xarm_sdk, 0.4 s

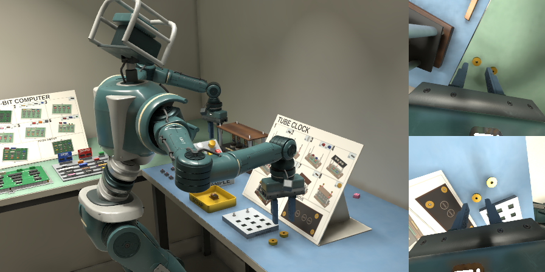R 270 -475 859, 0 0 -100, -97 24 0, 37. L 505 339 860, -1 1 -100, -27 96 1, 40. Base. Camera -531 -1579 1512, 44 85 -28, 88 -47 -5
right.set_servo_cartesian([269.6, -475.3, 859.1, -179.9, 0.1, -104.1])
right.set_gripper_position(288)
left.set_servo_cartesian([505.3, 339.5, 860.5, 179.5, -0.4, -164.5])
left.set_gripper_position(306)
base.move(0.0, 0.0, 0.0)

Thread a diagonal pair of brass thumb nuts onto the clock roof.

right.set_servo_cartesian([270.5, -475.0, 843.1, -179.9, 0.1, -104.1])
right.set_gripper_position(265)
left.set_servo_cartesian([504.4, 339.0, 844.9, 179.5, -0.4, -164.6])
left.set_gripper_position(260)
base.move(0.2, 0.1, 0.0)
